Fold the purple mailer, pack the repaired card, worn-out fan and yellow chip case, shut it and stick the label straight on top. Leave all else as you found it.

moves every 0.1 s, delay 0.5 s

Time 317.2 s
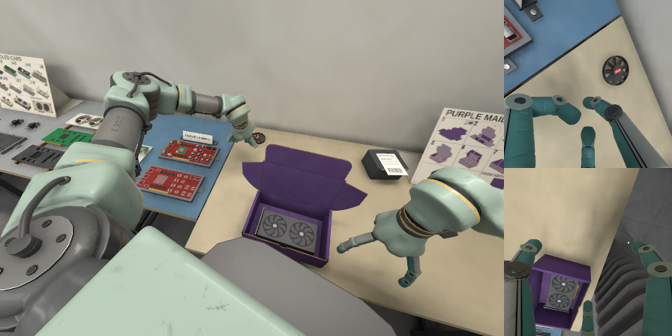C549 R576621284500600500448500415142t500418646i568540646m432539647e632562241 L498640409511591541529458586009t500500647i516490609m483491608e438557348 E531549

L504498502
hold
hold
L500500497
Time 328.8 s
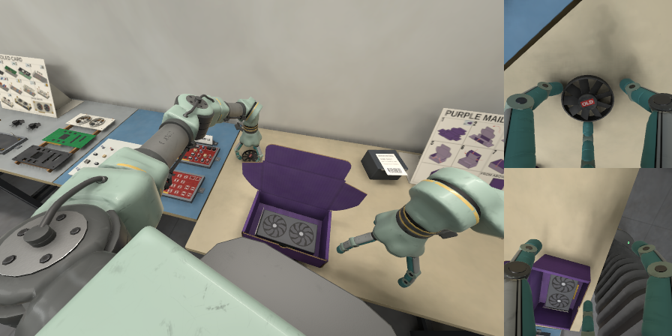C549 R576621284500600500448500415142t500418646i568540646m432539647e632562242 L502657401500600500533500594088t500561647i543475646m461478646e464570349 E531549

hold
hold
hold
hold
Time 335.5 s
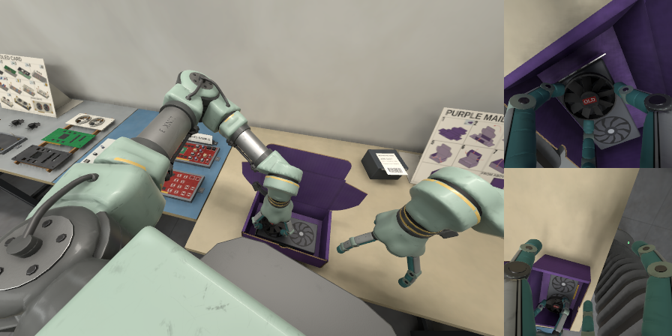C549 R576621284500600500448500415142t500418646i568540646m432539647e632562241 L520648313500600500533500594073t500550646i540477646m467482646e469557349 E531549

Lt500510499m492495501
Lt500506500i508495500m492495501
Lt500499500i509495500m492495501
Lt500495501m491496501
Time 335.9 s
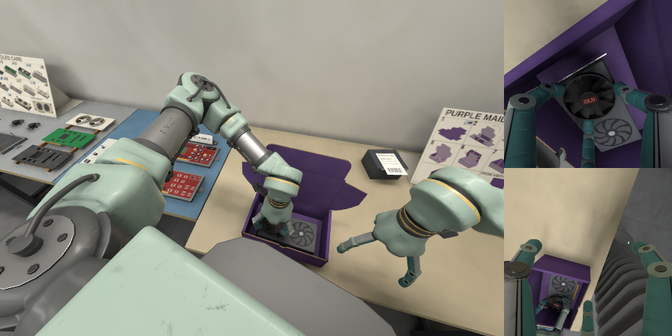C549 R576621284500600500448500415142t500418646i568540646m432539647e632562242 L520648314500600500533500594073t500550646i540477646m467482646e469558350 E531549

Lt500495500m491496500
hold
hold
L497487499t500499500i501500501m495497500
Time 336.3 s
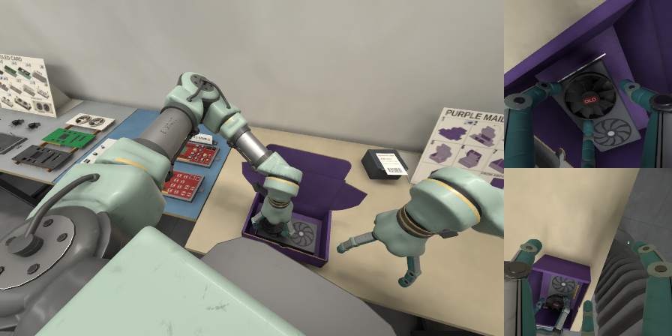C549 R576621284500600500448500415142t500418646i568540646m432539647e632562242 L520648314500600500533500594086t500560646i544474645m463479646e469558349 E531549

L497472498m495496500e498478501
L497460497i500501501
L497455495i500500501m500499501
L497456493
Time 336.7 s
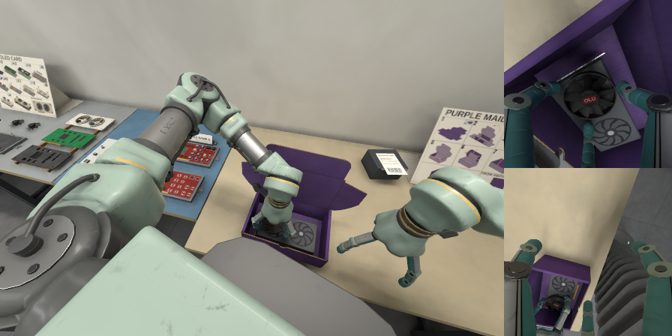C549 R576621284500600500448500415142t500418646i568540646m432539647e632562242 L520649314500600500533500594089t500554646i545474645m456476645e469558349 E531549

L497459492
L498471494t500501500m502500500
L498484496m501500500
hold
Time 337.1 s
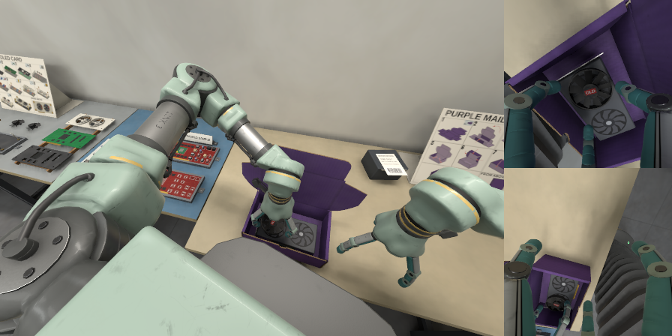C549 R576621284500600500448500415142t500418646i568540646m432539647e632562241 L520641313500600500533500594093t500554646i546474646m451473645e468553349 E531549

hold
hold
hold
hold
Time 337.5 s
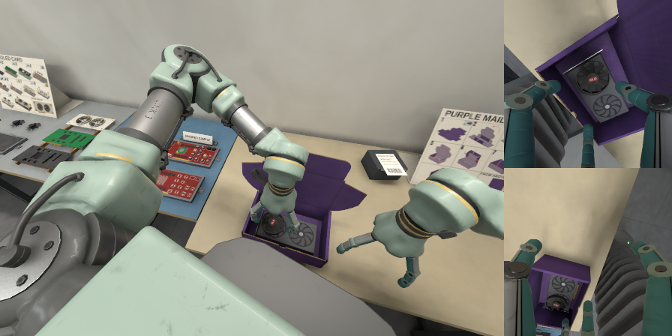C549 R576622284500600500448500415142t500418646i568540646m432539647e632562242 L519629311500600500533500594092t500554646i547473647m452473646e466544349 E531549

hold
L499500500
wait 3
Rt500504500i495496500m504498500
Rt500509503i485491504m515492504
Rt500509502i484490503m515492503
Rt500510502i485491502m514492502
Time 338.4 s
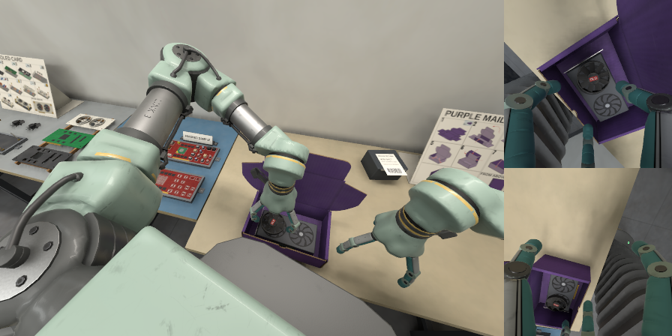C549 R576622284500600500448500415142t500418646i568540646m432539647e632562241 L519628311500600500533500594092t500554646i547473647m453473646e466544349 E531549

Ri489494500m509494500
Rt500507500i492495499m508495499
Rt500507500i493496499m507496499
Rt500507499i493496498m507496498
Rt500509499m506497498
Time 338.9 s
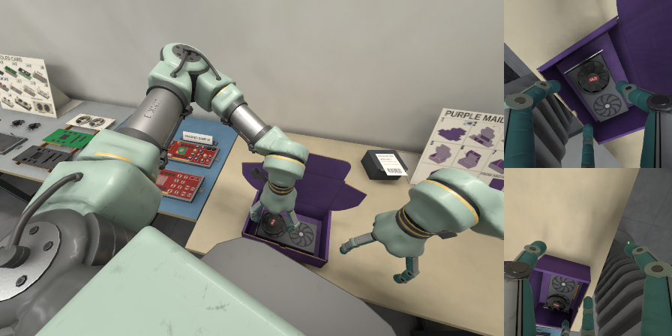C549 R576622284500600500448500415121t500425648i556533649m443533650e632562241 L519629311500600500533500594092t500554646i547473647m453473646e466544349 E531549

Rt500510498m505497498
Rt500509498i498499499
Rt500506499
hold
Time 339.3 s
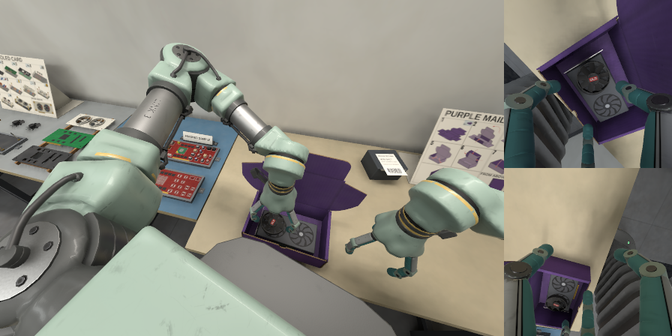C549 R576622284500600500448500415097t500435649i545526649m454527649e632562241 L519629311500600500533500594092t500554646i547473647m453473646e466544349 E531549

hold
hold
hold
hold
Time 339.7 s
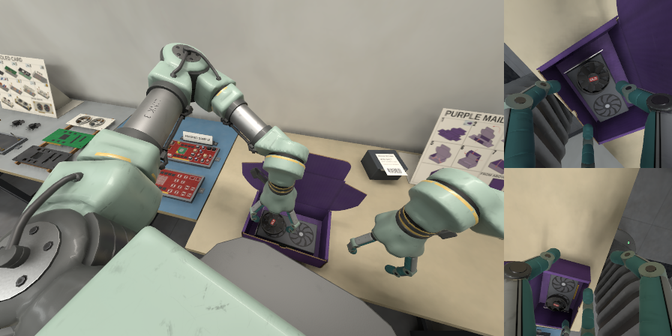C549 R576622284500600500448500415081t500447647i540523647m460523647e632562241 L519629311500600500533500594092t500554646i547473647m453473646e466544349 E531549

R498498500
hold
hold
R499499499
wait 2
R520502511500499500500 L483486504
R540505523500498500500 L466474509
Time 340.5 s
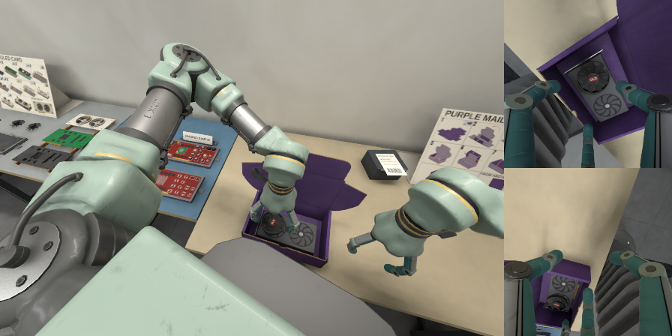C549 R576621284500600500448500415078t500449647i539522646m461523647e632562242 L519629311500600500533500594092t500554646i547473647m453473646e466544349 E531549

R557507533500497500500 L451464514e437470495
R561507535500497500500 L446462514
R562508536500497500500 L446462515
R562507536501497499500 L447461514
R562508536501496499500 L447462515
R562508536 L447462514
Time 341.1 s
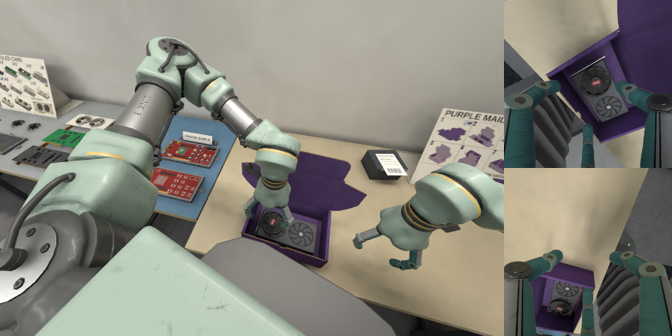C549 R584623289500600500449500414078t500449647i539522646m461523647e632561240 L513624313500600500533500594092t500554646i547473647m453473646e461541349 E531549

R562508536501496500500 L447462514
R562509536501497500500 L447462514
R559516534501497499500 L447462515
R554526531501497499500 L447462515e445509460
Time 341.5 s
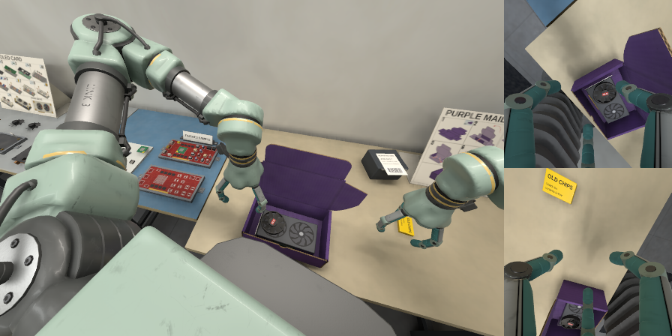C549 R605625301500600499452499412078t500449647i539522646m461523647e634560237 L495611319501600500533500594092t500554646i547473647m453473646e436531345 E531549

R538543521 L448461515e452516463
R523553512 L451463514e461520468
R509544503 L465473509e476519481
R502525500 L481485504
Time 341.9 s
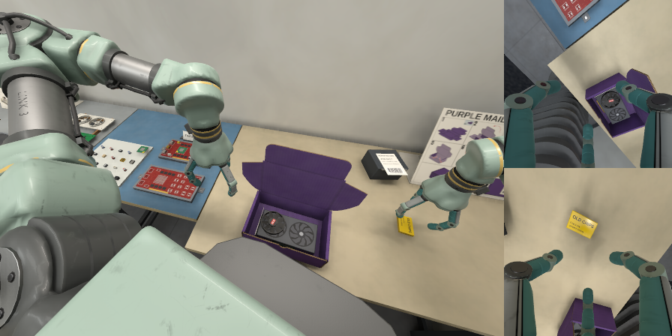C549 R626628313499600500456499410078t500449647i539522646m461523647e632559242 L478598324501600500533500594092t500554646i547473647m453473646e411529334 E531549

hold
hold
hold
hold
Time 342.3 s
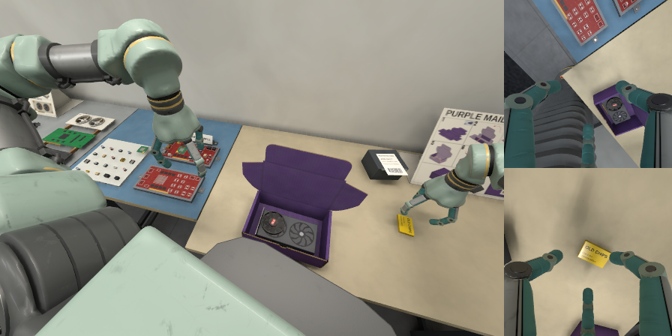C549 R638642320499600500458500409078t500449647i539522646m461523647e626566251 L461586330501600500533500594092t500554646i547473647m453473646e393535321 E531549

hold
R499515499500497500500
R498529499500495500500
R498535498500495500500
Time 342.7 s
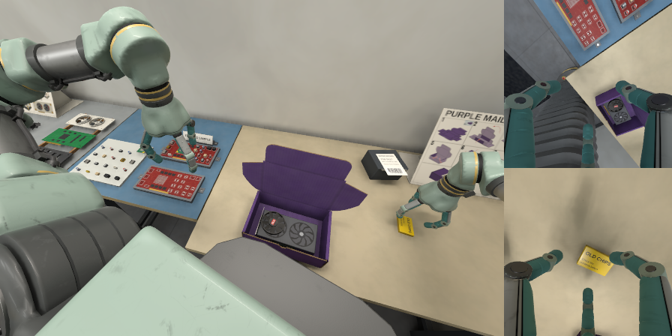C549 R639647320500600500458500409078t500449647i539522646m461523647e624570253 L458585330500600500533500594092t500554646i547473647m453473646e389538319 E531549

R499527498500497500500
R500514498
hold
R499501498
Rm501499500
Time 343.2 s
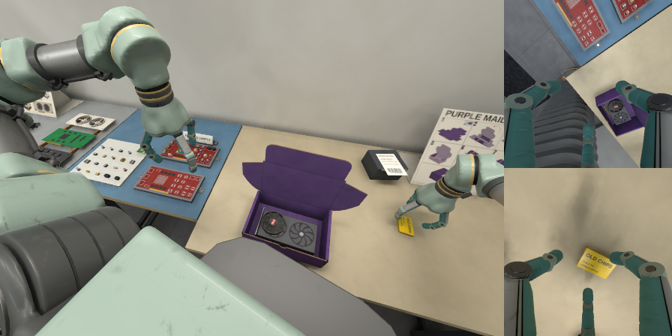C549 R638651321500600500460500408078t500449647i539522646m461523647e623573254 L458584331500600500533500594092t500554646i547473647m453473646e390538319 E531549

Ri500500501
R500501498
Ri493496502m507496502
Ri494497502m506496502
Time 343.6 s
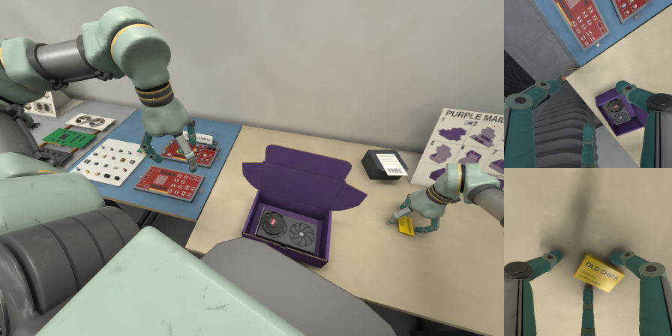C549 R638657321500600500463500407078t500449647i539523646m461523647e621577255 L458585331500600500533500594092t500554646i547473647m453473646e390538319 E531549

hold
Ri497498501m502498501
Ri500499501m500500501
Ri501499501m499500501
Ri502499501m498500501
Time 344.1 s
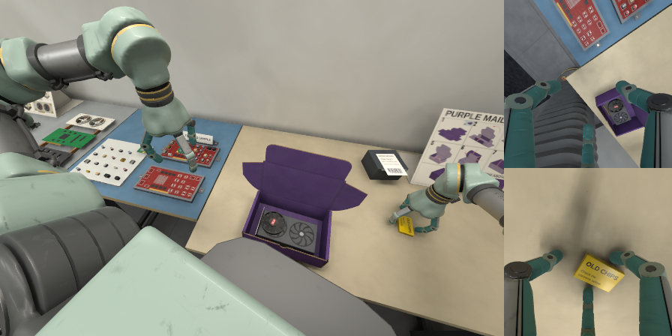C549 R638657321500600500462500407077t500449647i539523647m462522647e621577256 L458585331500600500533500594092t500554646i547473647m453473646e390538319 E531549

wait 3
R500496498
R500486498
R500466498
R499446497
R492435494 L499498497
R483435488
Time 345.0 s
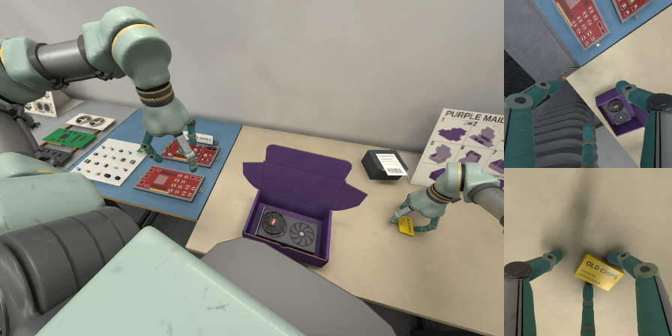C549 R639657321500600500462500407073t500449647i536521649m464521649e621576256 L458585331500600500533500594092t500554646i547473647m453473646e390538319 E531549

R469446481500499500500
R456458474
R447471469
R442478466
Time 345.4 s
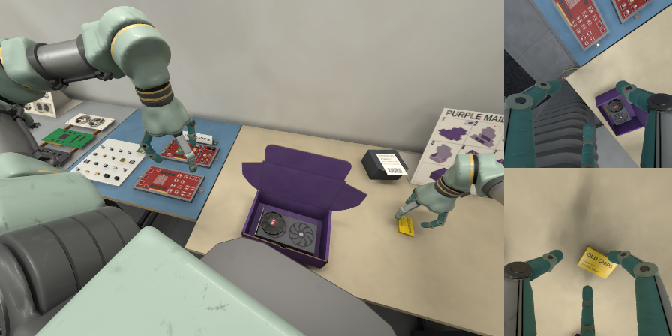C549 R638646320500600500462500407075t500449647i538520649m463520649e624571253 L458584330500600500533500594092t500554646i547473647m453473646e389538318 E531549

R441482465
R440483465499499501500
R440483465
R440483466e500501500
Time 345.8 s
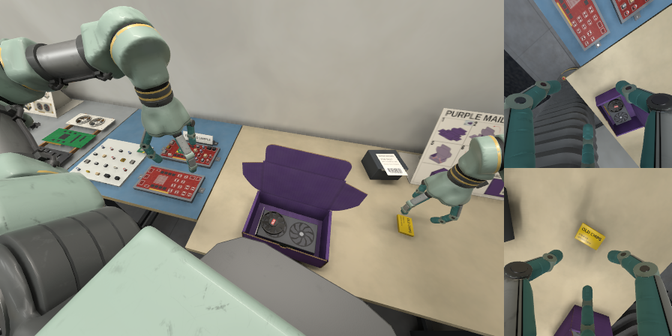C549 R627629315501600501463501407075t500449647i538520649m463520649e630560246 L458584331500600500533500594092t500554646i547473647m453473646e390538319 E531549

R440483465
R440484466500499501500
R440484466
R439485468
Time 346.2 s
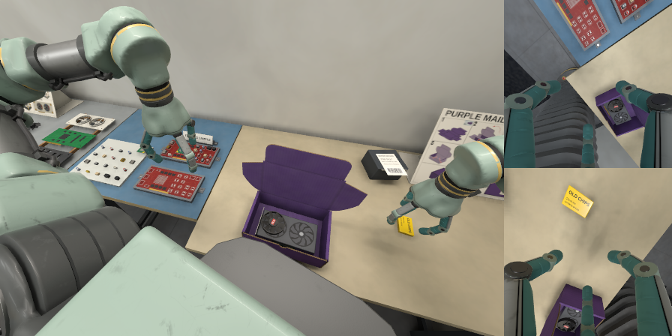C549 R608623304500600500463501407075t500449647i538520649m463520649e634556239 L458584331500600500533500594092t500554646i547473647m453473646e390538319 E531549

R437491476499499500500
R436499488
R440511507
R446521523500499501500
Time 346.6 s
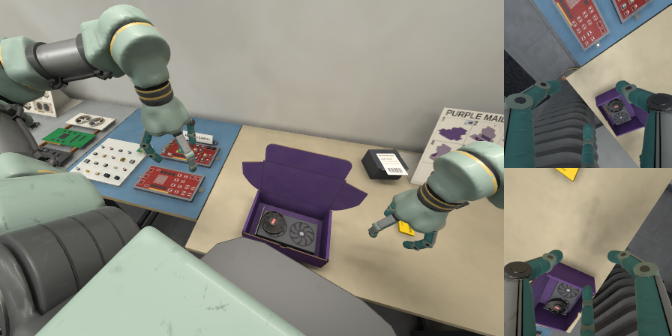C549 R588617293500600500464501407075t500449647i538520649m463520649e634556239 L458584331500600500533500594092t500554646i547473647m453473646e390538319 E531549

R453528535500499501500
R457531541
R460533544
R463532541
